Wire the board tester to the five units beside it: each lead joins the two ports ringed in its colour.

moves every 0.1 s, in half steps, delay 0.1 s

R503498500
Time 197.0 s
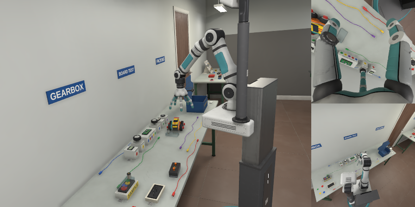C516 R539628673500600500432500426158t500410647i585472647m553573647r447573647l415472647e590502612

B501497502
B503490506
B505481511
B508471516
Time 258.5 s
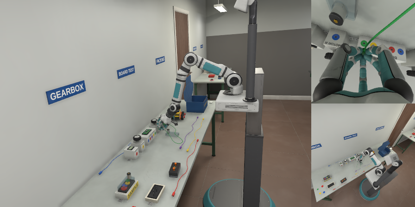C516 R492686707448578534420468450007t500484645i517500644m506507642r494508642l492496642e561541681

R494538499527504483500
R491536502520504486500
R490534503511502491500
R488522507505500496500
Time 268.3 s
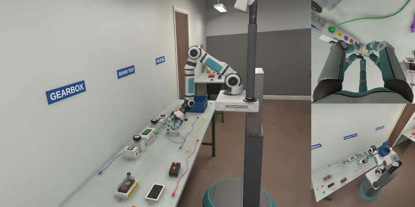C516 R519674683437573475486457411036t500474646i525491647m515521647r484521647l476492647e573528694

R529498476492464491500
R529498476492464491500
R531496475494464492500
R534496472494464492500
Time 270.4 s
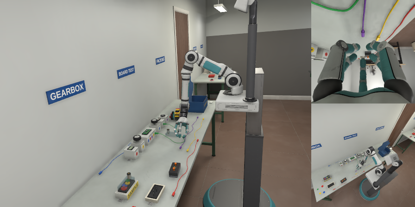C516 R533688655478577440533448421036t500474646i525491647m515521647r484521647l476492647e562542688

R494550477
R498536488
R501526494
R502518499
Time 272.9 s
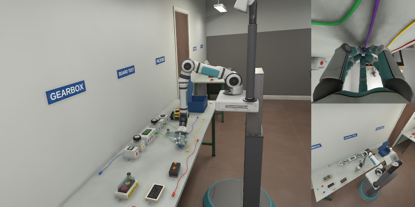C516 R530698651477577440533448421012t500483646i518499646m507510644r492510644l489496644e559547687

R486418514500514500500
R481424521500524500500
R476440525498532501500
R473456527498536501500
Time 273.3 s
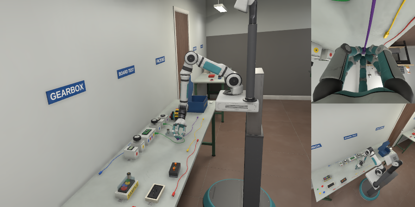C516 R526682655469577444521448417012t500483646i518499646m507510644r492510644l489496644e567533686

R470468527500536500500
R470478527500536500500
R472486529500536500500
R470492530500538500500
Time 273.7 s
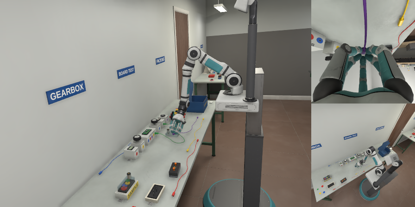C516 R519676661455577454498448415012t500483646i518499646m507510644r492510644l489496644e570528685

R470494530501538502500
R470498527501536502500
R470500527500536500500
R470500527500536500500
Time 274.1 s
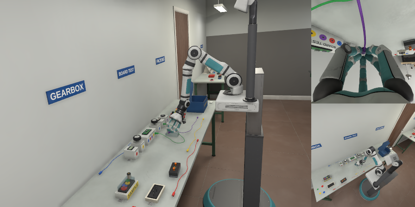C516 R511675668444577469474448419012t500483646i518499646m507510644r492510644l489496644e570528683

R472500529501536502500
R472500529501538502500
R469500528500538500500i493497498m500499500r501499500l500501500
R467498530500536500500t500504498i492498497m499498499r502498499l502501499
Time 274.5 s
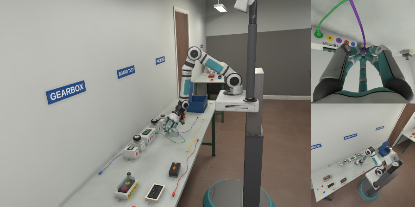C516 R504676675437577486452448429012t500483646i518499646m507510644r492510644l489496644e569529680

R466498531500536500500t500503498i493497497m500499499r501499499l500501499
R463500533501538502500i494497498m500501500r500501500l499500500
R461500535501536502500i493497497m500500499r501500499l500501499
R464500532500530500500t500505498i492498497m499498499r502498499l502501499
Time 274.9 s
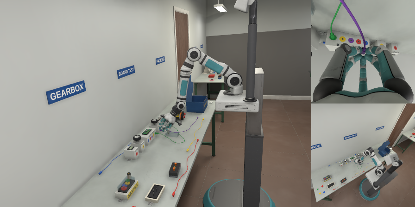C516 R495676682436576504435448445012t500483646i517499645m507510643r492511644l489496643e567531677

R469500531500524500500t500504499i493497498m499499500r501499500l501501500
R475498526500518500500t500503499i495497498m500500501r499500500l499500501
R481498518500512500500
R490498510501506502500
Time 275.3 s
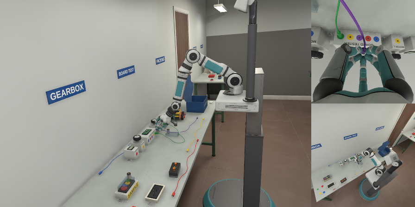C516 R488676688438577514426448457012t500483646i518499646m507510644r492510644l489496643e565534677

Ri494497498
hold
R503496500500500500500
hold
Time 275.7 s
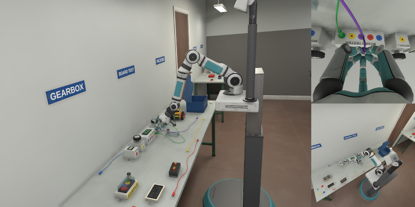C516 R487676689438576516426448458012t500483646i518499646m507510644r492511644l489496644e565534677

R503500500
R501510502
R500520503499500498500
R497536505499500496500
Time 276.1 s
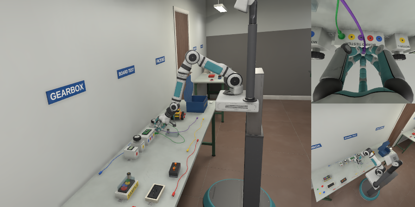C516 R487679689438577516425448458012t500483646i518499646m507510644r492511644l489496644e564536677

R495548507499500496500
R494556508499500496500
R494554508499500496500
R491540508
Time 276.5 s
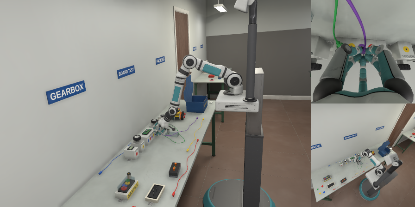C516 R485691691441579515423451459012t500483646i518499646m507510644r492511644l489496644e558546678

R487526506
R487512506
R488502507
R492498506
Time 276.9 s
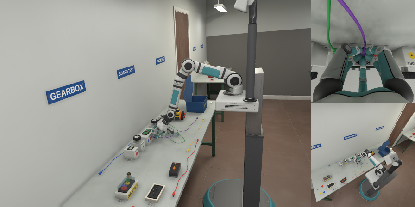C516 R482695692441579515423451459012t500483646i518499646m507510644r492511644l489496644e557550679

R494498505
R497498503
Rt500504498i493497497m499499499r501499500l501501499
Rt500505497i491498496m498498498r501498499l503501498
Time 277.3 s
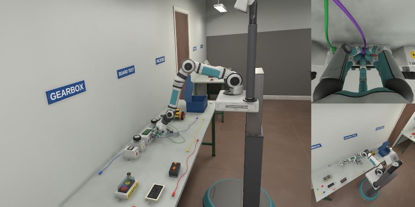C516 R481695692441579515423451459012t500483646i518499646m507510644r493510643l489496644e556551679

Rt500506497i490498496m498497498r502497499l504502498
Rt500508495i487499493m496494495r504495496l507503496
R497498503500500503500t500514492i479502488m491488491r508489491l513505491
R497498503501500507500t500516490i476502485m489486488r510486488l516507488
R497496505505500512500i476502485
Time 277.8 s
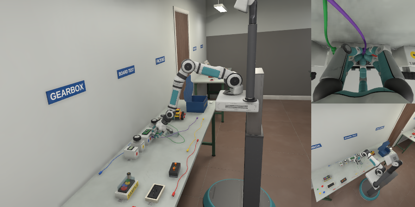C516 R480695692440579515424450459006t500485645i516501644m506507641r494507641l494496641e556552679

R497498505507500518500t500515491
R494498505507500521500i477501486l512507491
R494498505507500518500
R493498504507502518500
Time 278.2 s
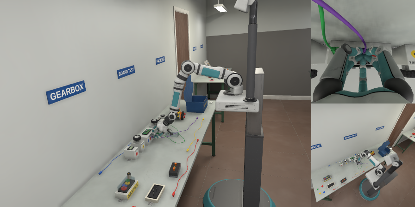C516 R480695693432571518430444456005t500485645i515501644m505507641r494507641l496496640e555555679

R491496505506502516500
hold
hold
R495496504
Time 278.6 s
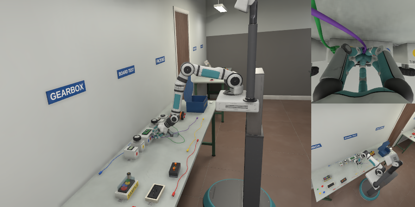C516 R480695693427565520434440455005t500485645i515502644m505506641r494507641l496496640e554557678

hold
hold
R497496503t500508496i488500494m495494495r505494495l506503496
Rt500501500i499500500m500499500r500499500l501500500
R498496501t500499500i501500500m501500500r500501500l499500500
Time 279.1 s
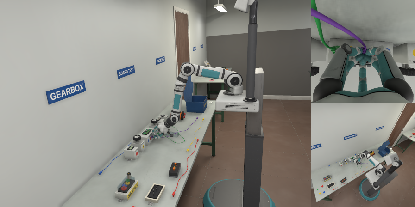C516 R480695693427565521434440455007t500485645i516502644m505507642r493507642l495496641e554557678

Rm501501500
R509500498497506497500t500500499i500499499r501500499l499500499
R516502494495512494500t500500499m501501499r500500499
R519502492494516489500t500497499i502498499m502503500r499502499l497499500
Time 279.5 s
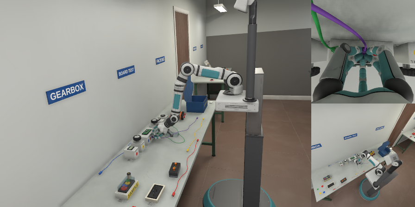C516 R481695693429567523431440459011t500483645i519501645m506508642r492509642l494495641e554556677

R516504492494516489500t500496499
R509502495t500496501i502497501m504506503r498505502l491499503
R504500499499502498500i502495502m505507504r496506504l489499505
Rt500498501i502495502m505507503r496507504l489499504
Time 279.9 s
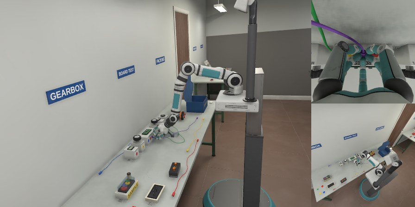C516 R483697691434571526425443466021t500478645i520498645m510514644r490513643l486494643e555555674

Rt500498501i502496501m503505502r497505503l492499503
Rt500500501i500498501m501501502r499502502l498500502
Rt500504501i496500501m498497501r502498501l503501501
Rt500508501i492501501m495494501r504494501l508503501
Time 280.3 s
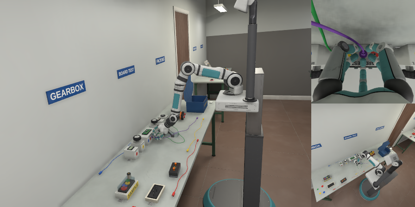C516 R483697691434571526425443466027t500478647i521494647m513517647r487517647l480493646e555555674

Rt500508500i495501500m497496500r503496500l504502500
Ri494502500m497496500r503495500l505502500
Rt500502498i496501498m498497498r502497498l503501498
Rt500506496i490503494m495492495r506492495l509503495
